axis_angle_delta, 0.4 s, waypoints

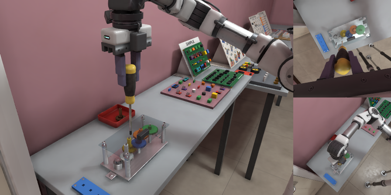R 450 435 1077, 2 -1 -100, 20 -98 1, 33. Base. Camera 12 692 1275, 73 -52 -44, -58 -82 1

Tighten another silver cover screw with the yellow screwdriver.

position: -3.0 3.2 -0.4; rotation: 0.00 0.01 1.00 55.5; gripper: 2.4
